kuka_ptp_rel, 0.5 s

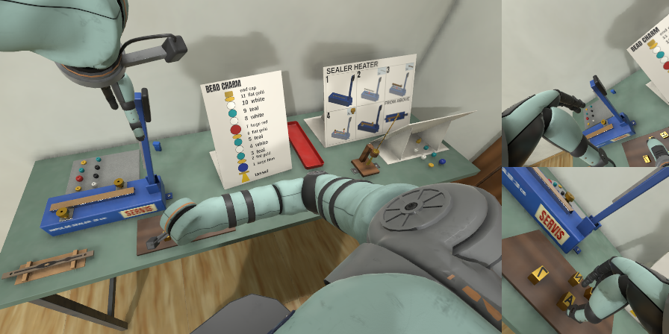R joints 38 30 -62 107 44 -112 124, 426 -99 60, 1 0 -100, 96 -30 1, 22, tips 13 15 105, 13 63 105, 5 37 62. L joints 128 31 -92 97 115 -89 121, 434 -74 426, 0 0 -100, -100 0 0, 81, tips 13 10 103, 18 -89 104, 3 -90 105. Torso joints 334. Base. Camera 80 -48 661, 52 -40 -76, -59 -81 3

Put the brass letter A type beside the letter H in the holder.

R: PTP_REL {A1 0.20, A2 -0.36, A3 -3.38, A4 -4.15, A5 -3.74, A6 5.81, A7 -0.13}
R: GRIP(21.6)
